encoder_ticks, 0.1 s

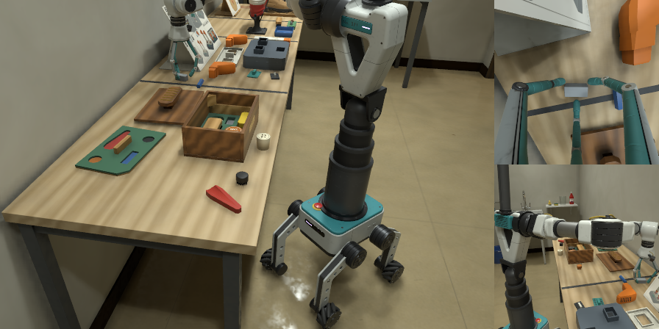R joints 68 105 -70 108 94 -79 -88, 357 -660 23, 0 0 -100, -4 100 0, 53, tips 0 -33 199, 28 16 199, -28 16 199. Torso joints 251. Base. Camera 1061 795 633, -49 -68 -55, -82 58 2
2822,3247,1247,3282,3120,1148,1042,53,0,-33,199,28,16,199,-28,16,199,251,0,0,2048

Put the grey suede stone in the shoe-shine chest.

2822,3248,1246,3283,3120,1149,1042,50,0,-28,199,24,14,199,-23,13,199,251,0,0,2048
